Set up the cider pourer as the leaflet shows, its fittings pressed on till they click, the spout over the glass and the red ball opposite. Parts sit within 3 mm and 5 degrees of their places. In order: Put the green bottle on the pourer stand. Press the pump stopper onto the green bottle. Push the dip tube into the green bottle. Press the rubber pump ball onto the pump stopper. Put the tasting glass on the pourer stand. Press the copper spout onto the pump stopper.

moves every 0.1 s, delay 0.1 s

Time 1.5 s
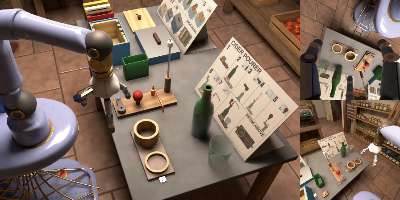C548 R466694413500600500477500597142t500418647i571541647m429541647e389633435

hold
R500498500
R500493500e500493500
R500487500e500486500
R500481500e500480500
R500476500e500479500
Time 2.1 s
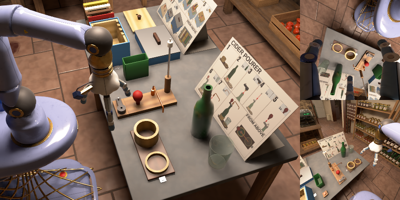C548 R466690413500600500477500597142t500418647i571541647m429541647e389630435

R500473500e500479500
R500475500e500480500
R500480500e500480500
R500481500e500480500
R500480499e500480500
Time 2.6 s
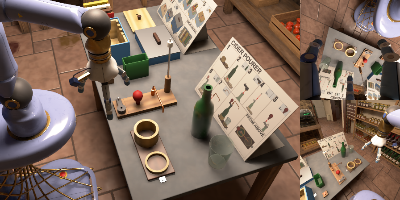C548 R466677413500600500477500597142t500418647i571541647m429541647e389619435

R500479499e500480500
R500481500e500480500
R500480500e500480500
R500480500e500480500
R500480500e500480500
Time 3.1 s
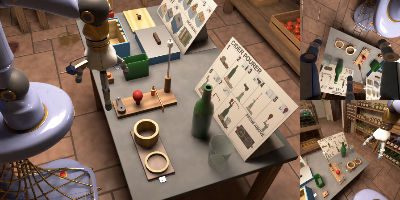C548 R466666413500600500477500597142t500418647i571541647m429541647e389608435

R500481500e500480500
R500480500e500480500
R500483500e500480500
R500488500e500481500
hold
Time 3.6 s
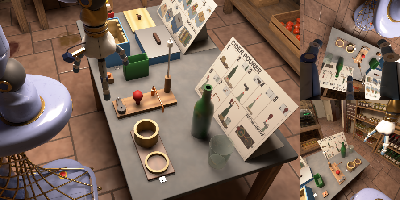C548 R466657413500600500477500597142t500418647i571541647m429541647e389597435

hold
hold
hold
hold
B503498502
B511491506
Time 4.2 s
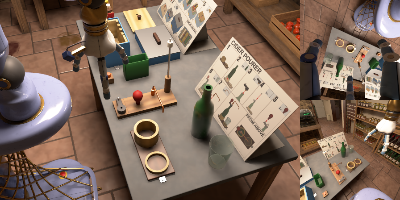C548 R466656413500600500477500597142t500418647i571541647m429541647e389595435

B521482513
B531475518
B536472521
B537471522
B533473520
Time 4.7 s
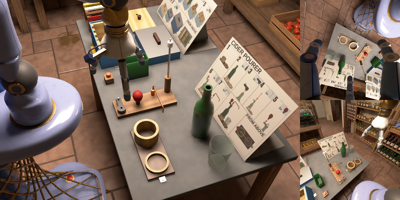C548 R482656411500600500472500596142t500418647i571541647m429541647e403595430

B525479515
B515488509
hold
hold
hold
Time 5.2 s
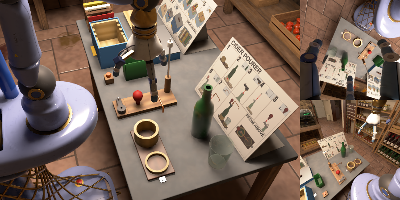C548 R496656411500600500467500595142t500418647i571541647m429541647e416595425

hold
hold
hold
hold
hold
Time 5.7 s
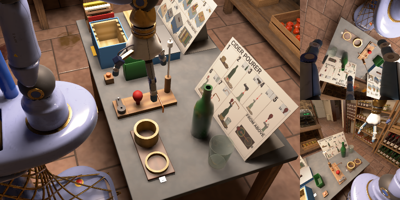C548 R495656410500600500467500595142t500418647i571541647m429541647e416595425

R506500504t500503500i498499500m502499500
R514501510500499500500t500508500i493496500m507496500
R525507518500498500500t500512500i490494500m510494500
R534515524500497500500t500511500i491495500m509495500
R539521528500497500500t500508500i491495500m509495500
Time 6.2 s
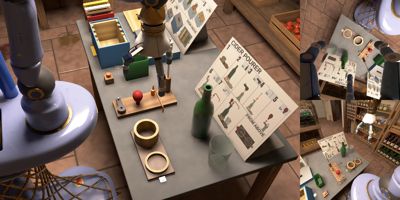C548 R503658416499600499466500594128t500428647i562536647m438536647e422595426

R540524528500497499500t500506500i491495500m509495500
R539526528501497499500t500505500i491495500m509495500
R538527527501497499500t500505500i491495500m509495500
R538528527500497499500t500506500i491495500m509495500
R537528527500497499500t500507500i491495500m509495500
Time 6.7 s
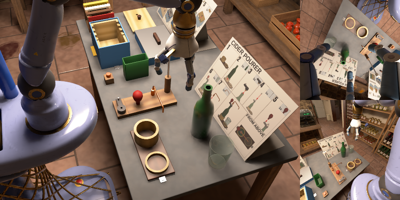C548 R524671430499600500460500592102t500438647i550529647m450529647e442600432

R537530526500497499500t500508500i490494500m510494500
R536531525501497498500t500508500i490494500m510494500
R535533525501497498500t500508500i490494500m510494500
R533533524500497499500t500508500i495497500m505497500
R529534521500497499500t500509500i496498500m504498500
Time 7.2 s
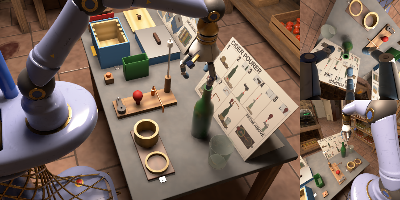C548 R543688444499600500455500589073t500450647i536521647m464521647e462612439

R524533517501497499500t500511500
R514525510t500506499i489494497m511494497
R507516504t500502500i499499500m501499500
R502507501t500504499i497498499m503498499
Rt500502500i504502501m496502501
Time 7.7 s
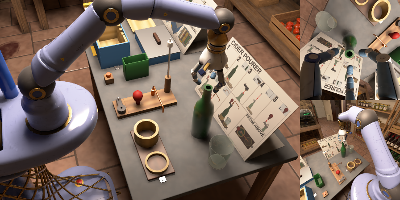C548 R552701450499600500452500588056t500460647i529517646m471517646e473623442

R500500500
hold
hold
R500503500t500503500i497498500m503498500
R500508500t500505500i496497500m504497500
R501515500i496497500m504497500
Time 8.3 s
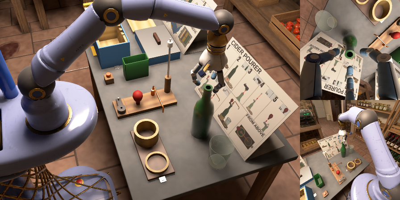C548 R552702450500600500452500588056t500463646i531518647m469518647e473623442

R501520500t500505500i496498500m504498500
R500521500t500502499i497498499m503498499
R500518499t500510497i487493495m513493495
R500513499t500504500i496498500m504498500
R500508500i498499501m502499501
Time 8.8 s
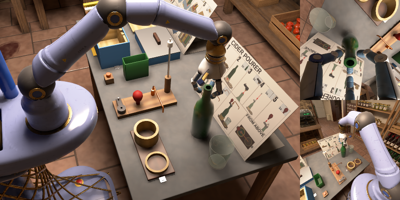C548 R552712450500600500452500588036t500472645i522512644m478512644e475625442

Rt500501502i500500503m495503503
Rt500503501i498499501m497502501
R500500500t500504500i496498500
Rt500505500i495497500
Rt500505500
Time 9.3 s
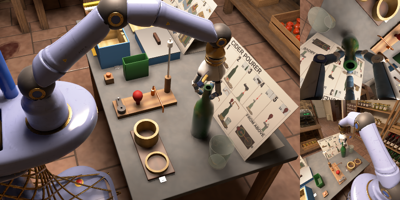C548 R552713450500600500452500588034t500476647i520511647m475514647e476626443

Rt500505500i496498500
Rt500505500i500500499
Rt500504498i494497497m505497498
Rt500510495i485491492m514492494
Rt500511494i482489491m517490493
Rt500512494i483489490m515492493
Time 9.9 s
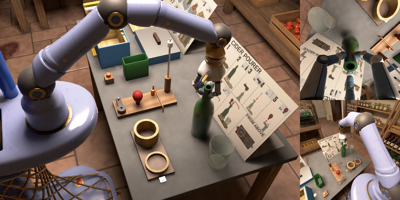C548 R552713450500600500452500588025t500482646i516510646m479512645e476626442

Rt500514493i481488488m518490491
R500499500t500517491i478487486m521489489
hold
R500498500
R499495500i478487486e498498504
R498493500
R496489499t500519489i475485483m524487486
R494486498t500521488i473484481m527486484
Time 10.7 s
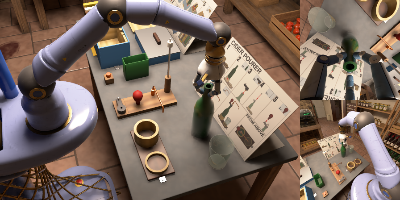C548 R552712451500600500452500588022t500483645i515509646m480511645e475625444

R491480498t500524486i470482477m529484481
R487477498
R482476496500499500500
R477476495
R473475495
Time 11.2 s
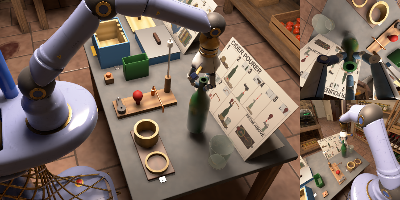C548 R545702449500600500452500587022t500483645i515508645m480511645e469618442

R469474495
R466476494
R464477493
R462480493
R461482493
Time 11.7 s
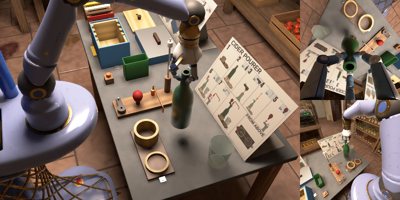C548 R528690446501600500451500587022t500483645i515508645m480511645e452605438

R461485493
R462487493
R464491494
R467496494
R471500495
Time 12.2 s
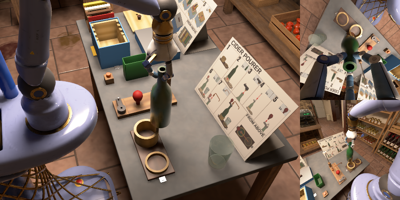C548 R507685442501600500451500587022t500483645i515508645m480511645e433597433

R475502496
R481504497
R486506497499499500500i471482478m530484480
R490507498
R494506499
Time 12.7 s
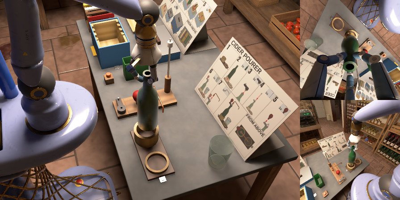C548 R497688440501600500451501587022t500483645i515508645m480511645e423595429

R497504500
R499503500
R500502500
hold
hold
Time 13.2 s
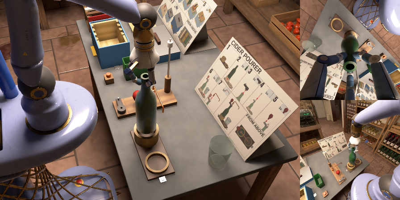C548 R496691440500600499451501587022t500483645i515508645m480512645e422595429

hold
hold
hold
hold
R499499500
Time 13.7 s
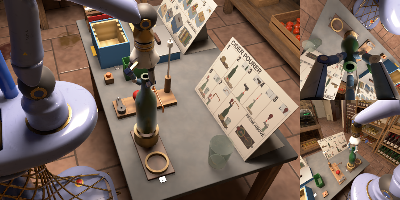C548 R496691440500600499451501587022t500483645i515508645m480512645e422595429

R499501502
R499501503i470484478m529483480
R499502503
R499502502
R499503501
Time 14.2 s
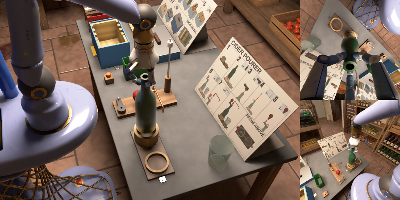C548 R495692441500600499451501587022t500483645i515508645m480511645e423595430

R499504501
R500504500
R500504500
R500504500
R500504500
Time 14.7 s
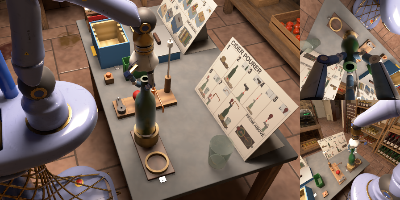C548 R495695442500600500451501587022t500483645i515508645m480511645e424595430

R500504500
R499504499
R499504499
R500503500
R500503500
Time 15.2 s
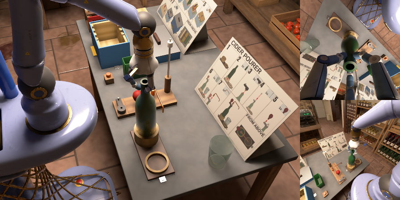C548 R495698441500600500450501587022t500483645i515508645m480511645e425596431

R500502500
hold
R500499500
hold
hold
R499503500i471483479m530483479
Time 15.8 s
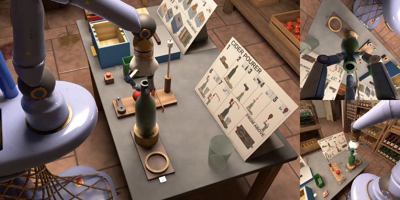C548 R495700442500600500450501587022t500483645i515508645m480511645e426596431

R499509500
R500514500
R500516499
R500515499
R499514500500501500500
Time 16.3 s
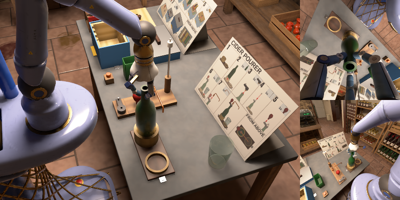C548 R495707441500600500450500587022t500483645i515508646m480511645e430596432

R499510500
R500506500
R500503500
R500502500
hold
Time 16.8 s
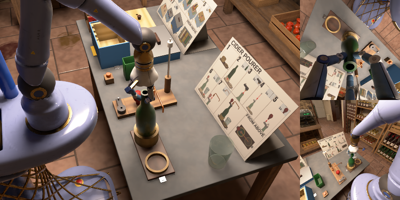C548 R495711441500600500451500587022t500483645i515508646m480511645e433597433

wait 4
R500498500
hold
R500499500
hold
R500500500t500514493i481489489m519489489
R500501500t500503499i496498499m504498499
Rt500499500i501500500m499500500
Rt500499500i501501500m499501500
Rt500499500i501501500m499501500
Rt500498500i502501500m499501500
Rt500492500i509506500m494504501
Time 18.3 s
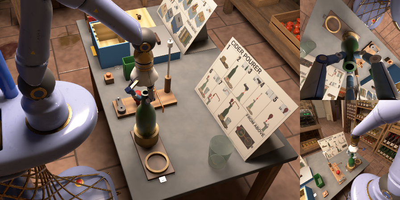C548 R495711441500600500451500587027t500480646i517509646m478512645e433597433

Rt500490500m492505501
Rt500491500m494504501
R500500500t500496501m498501501
Rm501499500
Rt500501500m503498500
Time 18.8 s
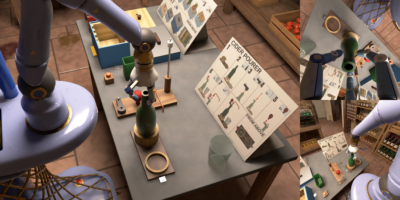C548 R495712441500600500451500587046t500469647i526515646m471517646e433597433

hold
hold
R500490500t500497500i503502500m498501500
R499480501t500496500
R497470503t500494500i505503500m495503500
R494466507
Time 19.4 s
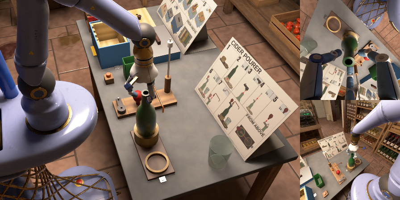C548 R495706442501600500451501587049t500467646i528516646m472516646e431597432

R485474519
R475488531
R470506537
R470520537501500501500
R473531533
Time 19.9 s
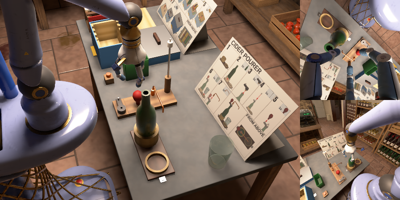C548 R484700455501600499451501587056t500464646i531518646m469518646e420595430

R475537530
R479542525
R482547521
R485550517
R488551514
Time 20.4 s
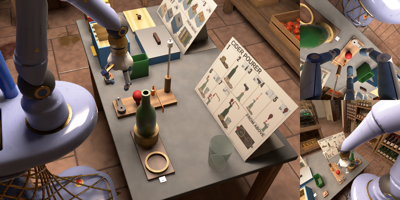C548 R473722469500600499451501587056t500464646i531518646m469518646e428597438

R491552510
R493553507
R495550505
R497544502
R499532500
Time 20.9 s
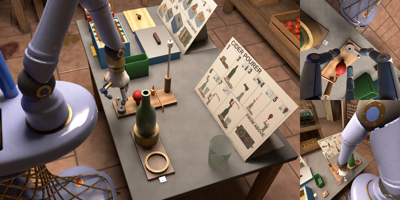C548 R469749474500600500451500587056t500464646i531518646m469518646e448608455

R500520500
R500509499
R500503499
hold
hold
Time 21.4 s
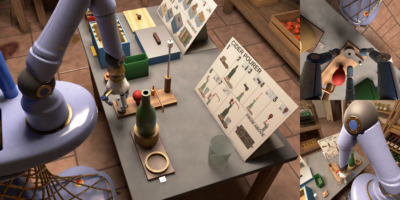C548 R468756474500600501451500587056t500464646i531518646m469518646e455615462

hold
R502506501t500501500
R504513502t500507499i491495498m509495498
R503520502499500500500t500502500i499499500m501499500
R502524501t500503500i496498500m504498500
R500520500t500511497i487493496m513493496
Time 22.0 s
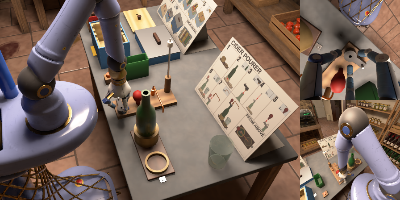C548 R470763475500600500451500587048t500468646i527516646m473516646e458619465

R500513500t500504501i497498501m503499501
R500506500t500503501i498499501m502499501
Rt500501502i504502502m496503502
Rt500504501i503502501m497502501
Rt500505500
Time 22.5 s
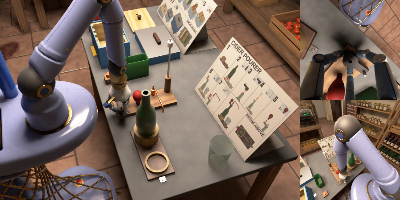C548 R470767475500600500451500587038t500474647i523513646m476514646e462625469

Rt500506500
Rt500506500
Rt500507497i493496498m507495498
Rt500516492i480488491m520488491
Rt500525485i469482481m531482481
Rt500527483i470483480m531482480
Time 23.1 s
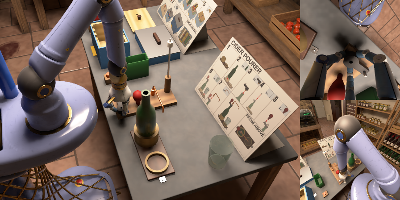C548 R470768475500600500451500587032t500479647i522512646m478513646e462625469

R499498501t500527484i471484481m530483481
R499492501
R500484501i472484482
R500475500
R500469500
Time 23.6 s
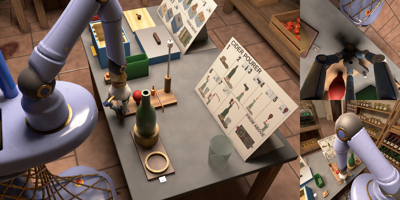C548 R470764475500600500451500587030t500480646i520512645m478513645e460622467

R501459499
R503450497
R505446494500499500500
R507446492e462471464
R510446490e462477467
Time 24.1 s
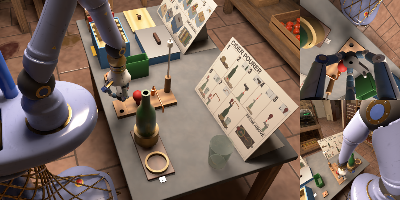C548 R471742473501600500451501587030t500480646i520512645m478513645e445605452

R512447487e464483468
R515449482500499501500e467488472
R518451479
R521454477
R523457473t500525486i472482481m530482480
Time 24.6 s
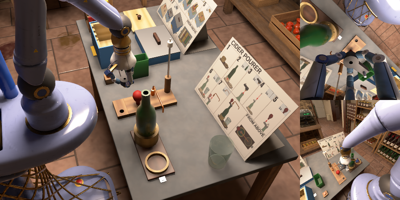C548 R478714465501600500450500586030t500480646i520512645m478513645e426596435

R526462469499499500500
R529466467
R530473466
R527481468
R520490476
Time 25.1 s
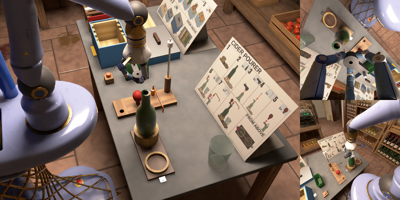C548 R491694449501600500449500586030t500480646i521512645m478512645e421595430

R513498485
R506501493
hold
hold
hold
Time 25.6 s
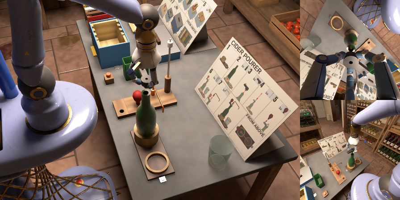C548 R497692442500600500449500586030t500480646i521512645m478512645e425595430

hold
R500501500500499500500
R500503499
R500505499
R499505499
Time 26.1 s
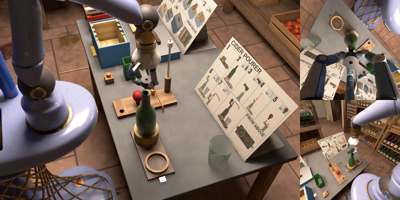C548 R497693442501600500448501586030t500480646i521512645m478512645e425595430

R499505498
R499505498500499500500
R499505499
R499505499
R499505499
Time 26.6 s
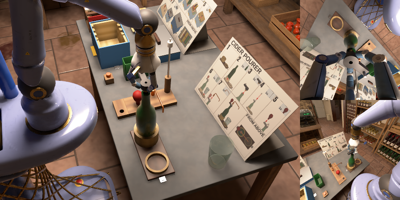C548 R497696441500600500447501585030t500480646i521512645m478512645e426596430

R500505499
R500505500i472481481m529481480
R500506500
R500506500
R500505500
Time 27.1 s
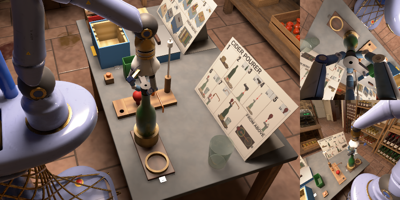C548 R496699441500600500447500585030t500480646i521512645m478512645e427596431

R500505500
R500506499
R500506499
R500505500
R500505500
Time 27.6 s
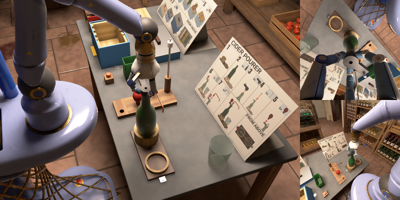C548 R496702441500600500447500585030t500480646i521512645m478512645e429596431

R500505500
R500507499t500524487i473481481
R500499500
hold
Rt500526485i471484481m530484481
